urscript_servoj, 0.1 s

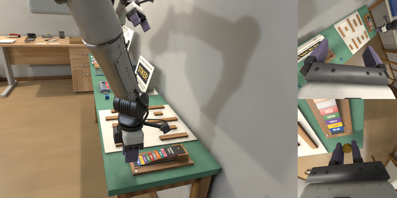R joints 42 85 -109 108 49 -31 -133, 192 -512 57, 0 0 -100, 0 -100 0, 24. L joints 39 33 -50 141 51 -83 -136, 361 35 372, 29 -61 -74, -67 -68 30, 94. Torso joints 529. Base. Camera 84 -975 465, 29 86 -42, 95 -29 6
servoj([0.7292, 1.4871, -1.9026, 1.8780, 0.8564, -0.5375, -2.3197]) # right
rq_move(190) # right
servoj([0.6821, 0.5691, -0.8804, 2.4603, 0.8921, -1.4563, -2.3794]) # left
rq_move(0) # left
set_torso([0.529])
set_base([0.000, 0.000, 0.0000])

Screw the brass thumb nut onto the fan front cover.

servoj([0.7962, 1.4469, -1.8478, 1.8513, 1.0017, -0.6317, -2.4292]) # right
rq_move(214) # right
servoj([0.6825, 0.5687, -0.8806, 2.4605, 0.8923, -1.4572, -2.3788]) # left
set_base([0.000, 0.000, 0.0001])
